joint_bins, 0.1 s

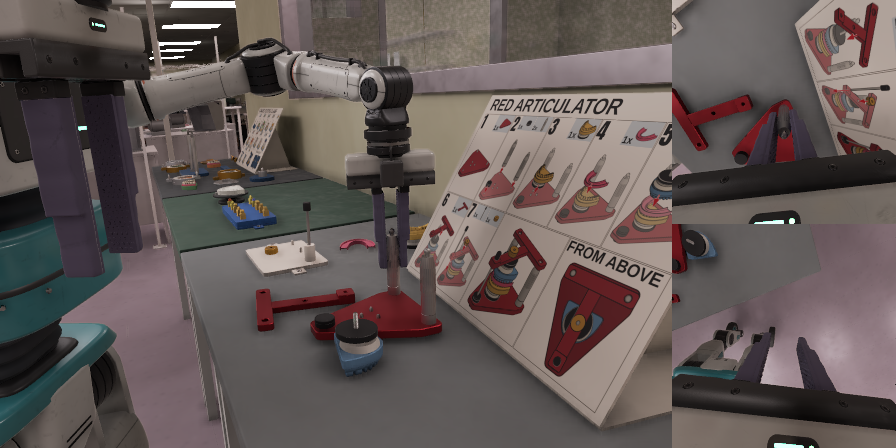R joints -27 122 50 120 124 -91 52, 345 -275 1139, 0 0 -100, -3 -100 0, 43. L joints 103 24 -110 74 105 -80 143, 553 146 979, 0 0 -100, 99 11 0, 20. Torso joints 405. Base. Camera 557 -610 1238, -11 96 -25, 99 10 -7

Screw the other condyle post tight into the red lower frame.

128 128 128 128 128 128 128 85 128 128 128 128 128 128 107 29 128 128 128 128
